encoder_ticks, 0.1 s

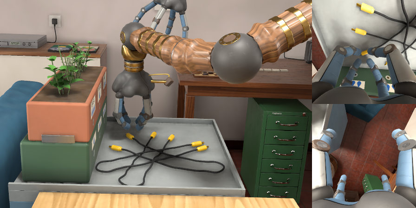R joints 62 84 -85 113 70 -87 152, 713 -341 289, 32 -5 -95, -22 -98 -2, 195, tips 0 -110 179, 109 0 179, 0 109 179, -109 0 179. L joints 31 61 -85 85 64 -86 16, 733 74 56, 2 -11 -99, -80 59 -8, 32, tips 0 28 177, 24 0 177, 0 -24 177, -24 0 177. Torso joints 360. Camera 495 1308 510, 13 -95 -30, -99 -14 3
2757,2998,1082,3337,2840,1055,3783,195,0,-110,179,109,0,179,0,109,179,-109,0,179,2400,2746,1082,3012,2772,1066,2224,32,0,28,177,24,0,177,0,-24,177,-24,0,177,360

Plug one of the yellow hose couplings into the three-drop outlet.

2757,2998,1082,3337,2840,1055,3783,195,0,-110,179,109,0,179,0,109,179,-109,0,179,2400,2746,1082,3012,2772,1066,2224,53,0,36,179,35,0,178,0,-36,179,-36,0,179,360
